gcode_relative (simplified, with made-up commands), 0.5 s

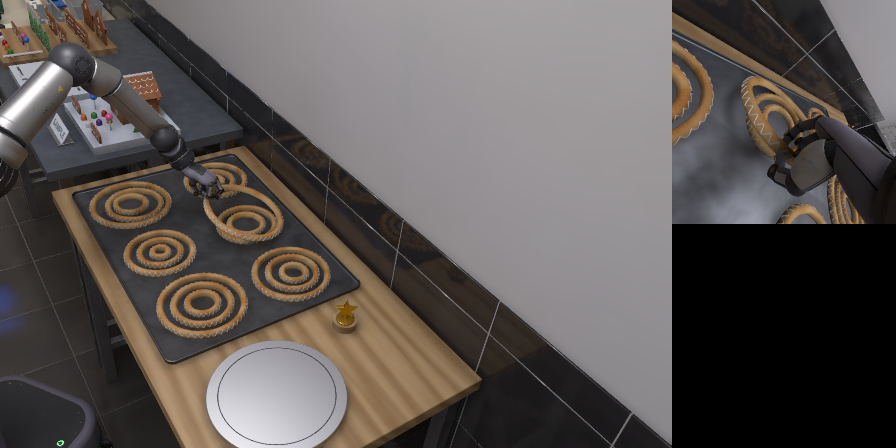R 516 -377 72, 0 0 -100, 18 -98 0, 2, tips 15 31 88, 17 54 92, 5 37 55, -9 34 49. Base. Camera -652 -1095 1022, 77 23 -60, 35 -93 9

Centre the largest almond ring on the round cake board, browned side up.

G91 G1 X-74.6 Y-56.8 Z36.0 A0.2 B-0.1 C-2.0 S0.0
M100 (middle) 0.0 1.0 -1.6
M100 (ring) 0.0 0.8 -1.7
